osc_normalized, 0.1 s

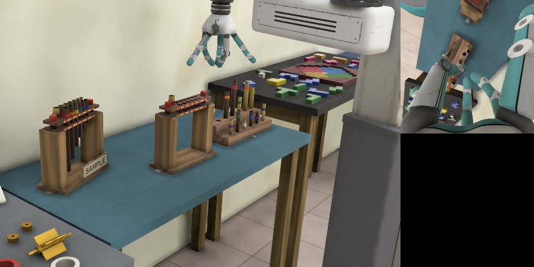R 596 -92 868, 0 1 -100, 97 -23 0, 16, tips 0 -16 144, 111 -36 131, 9 13 145, -10 13 144, -109 -35 133. Base. Camera -609 1001 1223, 71 -61 -34, -64 -77 5

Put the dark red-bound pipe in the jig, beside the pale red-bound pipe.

[0.033, -0.141, -0.012, 0.006, 0.008, -0.074, 0.84, 0.000, -0.075, 0.044, 0.048, -0.017, -0.041, 0.042, 0.057, 0.039, -0.041, 0.052, 0.038, -0.034, -0.011, -0.030, 0.000, 0.000, 0.000]
